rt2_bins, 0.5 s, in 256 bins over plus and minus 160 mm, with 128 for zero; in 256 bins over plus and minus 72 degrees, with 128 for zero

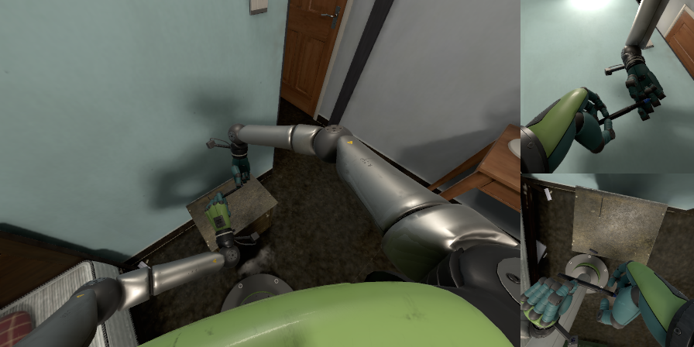R 489 -25 343, -87 11 -47, 48 2 -88, 14, tips 17 25 107, 18 66 107, 7 43 68, -10 41 59, -22 40 54. L 483 42 337, 93 -8 -36, -37 -20 -91, 0, tips 18 -37 107, 19 -56 108, 6 -45 62, -10 -43 56, -22 -42 51. Camera 121 -19 949, 57 -15 -81, -25 -97 0

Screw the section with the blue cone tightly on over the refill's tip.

0 130 128 129 131 119 129 216 128 129 128 128 128 128 127 128 130 128 126 130 128 127 132 128 128 127 124 137 126 254 128 128 128 128 128 128 128 128 128 128 128 128 128 128 128
